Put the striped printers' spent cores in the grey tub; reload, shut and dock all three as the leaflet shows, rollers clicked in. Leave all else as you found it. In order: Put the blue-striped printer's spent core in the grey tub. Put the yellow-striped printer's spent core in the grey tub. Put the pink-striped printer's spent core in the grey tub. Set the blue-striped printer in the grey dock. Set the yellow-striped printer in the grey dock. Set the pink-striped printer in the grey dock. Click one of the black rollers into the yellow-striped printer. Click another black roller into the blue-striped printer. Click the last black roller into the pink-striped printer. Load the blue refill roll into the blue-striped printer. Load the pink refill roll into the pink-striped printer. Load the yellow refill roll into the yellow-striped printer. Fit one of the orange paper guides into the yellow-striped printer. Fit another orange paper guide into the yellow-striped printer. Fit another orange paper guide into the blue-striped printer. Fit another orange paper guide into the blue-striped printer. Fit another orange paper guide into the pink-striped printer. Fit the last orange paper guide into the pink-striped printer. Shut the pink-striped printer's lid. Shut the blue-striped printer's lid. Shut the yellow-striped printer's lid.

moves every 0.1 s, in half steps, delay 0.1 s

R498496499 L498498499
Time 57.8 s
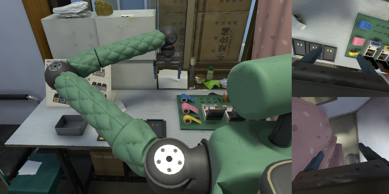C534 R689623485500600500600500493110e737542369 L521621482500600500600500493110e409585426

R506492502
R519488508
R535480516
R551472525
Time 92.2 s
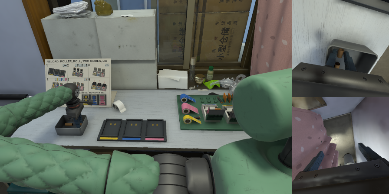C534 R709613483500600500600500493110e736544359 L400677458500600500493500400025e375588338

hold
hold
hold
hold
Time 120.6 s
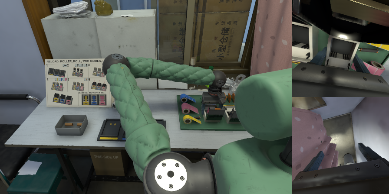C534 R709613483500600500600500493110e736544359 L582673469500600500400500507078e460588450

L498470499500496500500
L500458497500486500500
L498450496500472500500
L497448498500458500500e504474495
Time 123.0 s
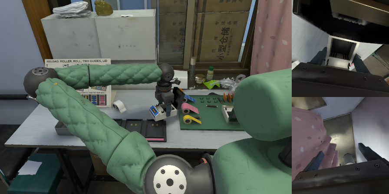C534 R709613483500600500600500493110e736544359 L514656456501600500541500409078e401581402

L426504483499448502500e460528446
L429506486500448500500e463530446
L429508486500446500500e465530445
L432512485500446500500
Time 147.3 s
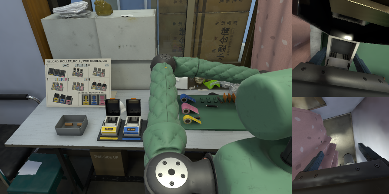C534 R709613483500600500600500493110e735543359 L637673464500600500400500507078e512594459

L500498497500500500490
L500498497500500500490
hold
hold
L498498499
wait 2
L498484499
L494470498500496500500
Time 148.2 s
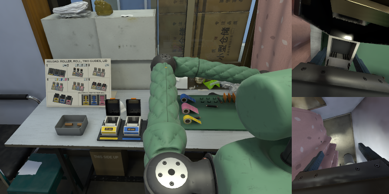C534 R709613483500600500600500493110e735543359 L637673464500600500400500507078e513594459

L476460495500486500500
L456456493500472500500
L435456490501458498500e447472494
L423458487500450500500e437470492
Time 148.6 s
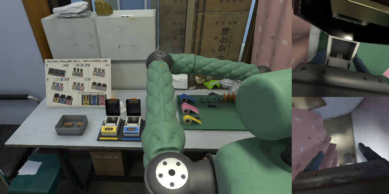C534 R709613483500600500600500493110e735543359 L631665464500600500400500491078e507590458

L421462487500448500500e431472490
L419466489500446500500e429478488
L417470489500444500500e429480486
L418478487500446500500e430484484
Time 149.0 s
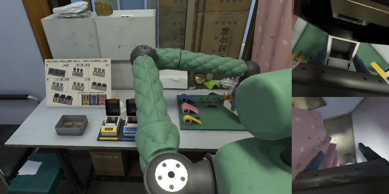C534 R709613483500600500600500493110e735543359 L613658461500600501412501453078e490582456

L416482486500446500500e427486482
L418488487499448502500e434490482
L418492487499446502500e434492479
L418494487500446500500e430494477
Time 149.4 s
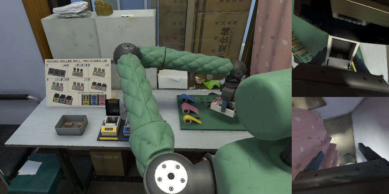C534 R709613483500600500600500493110e736544359 L595656459500600500438500421078e473577451

L418496487500446500500e430496474
L418494487500444500500e431496472
L418496487500446500500e431498470
L418496487500446500500e430498467
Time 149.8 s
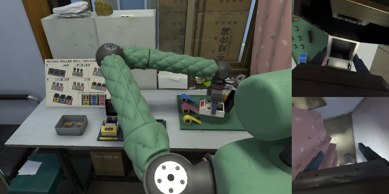C534 R709613483500600500600500493110e736544359 L577656457500600501476500403078e456574444

L418496487500446500500e434500465
L418496487500446500500e434502462
L418496487500446500500e433504459
L418496487499446502500e436504459
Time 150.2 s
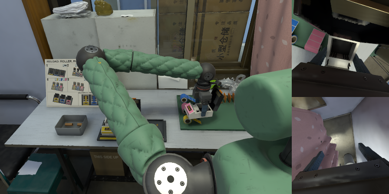C534 R709613483500600500600500493110e736544359 L560656454500600501517501401078e440573435

L416496486500446500500e432506454
L416498486500446500500e434510452
L418500487500446500500e435514450
L418502487500446500500e439516448
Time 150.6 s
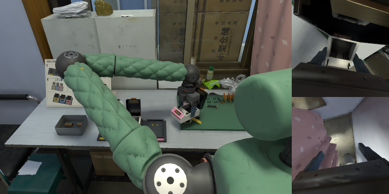C534 R709613483500600500600500493110e736544359 L542656452500600500556500417078e424574424

L418504487500446500500e440518447
L418506487500446500500e441522445
L418510487500446500500e442526443
L418512487500446500500e446528441
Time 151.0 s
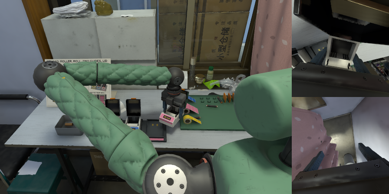C534 R709613483500600500600500493110e736544359 L524658450500600501585500447078e408577410

L421514487499448502500
L428514490499454502500
L441512492500462500500
L456508493500472500500
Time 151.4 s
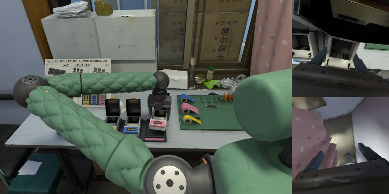C534 R709613483500600500600500493110e736544359 L508661448500600500598500481078e396584396

L475504494500482500500
L488500496500492500500
L495500496
L498500499
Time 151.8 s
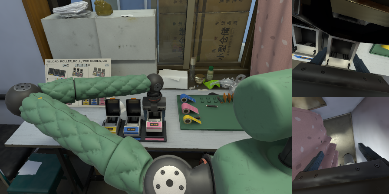C534 R709613483500600500600500493110e736544359 L502663447500600500600500493078e391588390

L501500498
hold
hold
L498496499500498500500
hold
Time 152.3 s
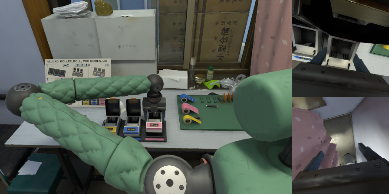C534 R709613483500600500600500493110e736544359 L503664447500600500600500493078e391588390

hold
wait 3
L501498498
hold
hold
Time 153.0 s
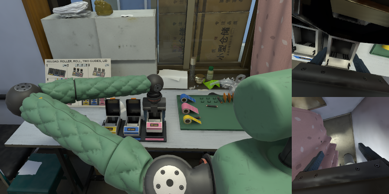C534 R709613483500600500600500493110e736544359 L503664447500600500600500494078e391588390

L500496497
Le507490507
hold
hold
L498512499
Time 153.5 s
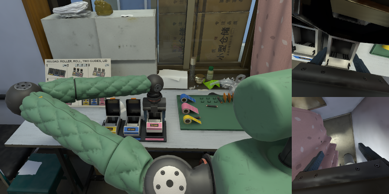C534 R709613483500600500600500493110e736544359 L503664447500600500600500494078e392587390

L498526499500502500500
L500526500
L500520500
L498514499
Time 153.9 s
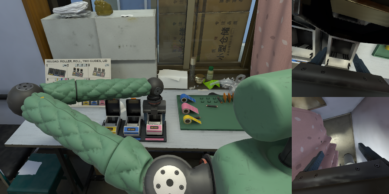C534 R709613483500600500600500493110e736544359 L503669447500600500600500493078e392589392

L500512497
hold
hold
hold
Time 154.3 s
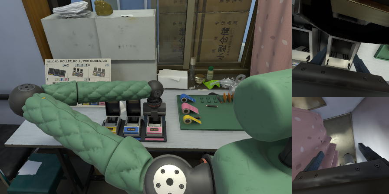C534 R709613483500600500600500493110e736544359 L503672447500600500600500493078e392590392

L500500497500500500520
hold
hold
hold
hold
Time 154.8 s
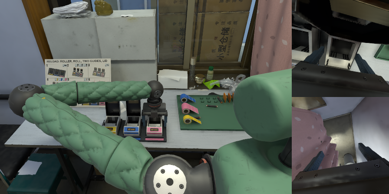C534 R709613483500600500600500493110e736544359 L503672447500600500600500493098e392590392

L498496499
hold
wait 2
L498484499
L500468497
